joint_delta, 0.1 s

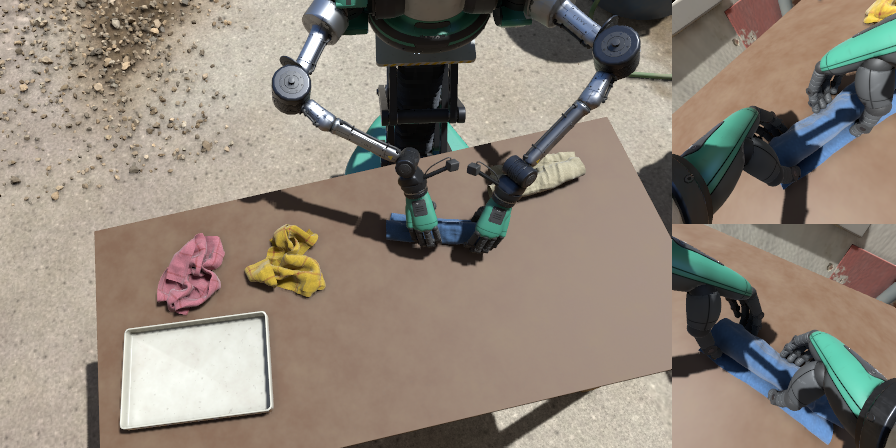R joints 90 32 -101 96 52 -50 82, 557 -2 828, -8 28 -96, 100 6 -7, 54, tips 15 12 124, 21 82 125, 4 81 125, -12 82 122, -27 84 109. L joints 106 39 -121 92 81 -30 50, 572 93 827, -15 -23 -96, -96 28 8, 58, tips 15 -10 125, 21 -83 126, 4 -83 125, -13 -83 122, -27 -85 110. Torso joints 229. Base. Camera 1152 -166 2154, -42 -7 -91, 0 100 -7

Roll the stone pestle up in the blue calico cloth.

R500500500500500500500501t500500500i500500500m500500500r500500500l500500500 L505503499506493498500493t500494500i500505500m500505500r500506500l500504500 B500500500
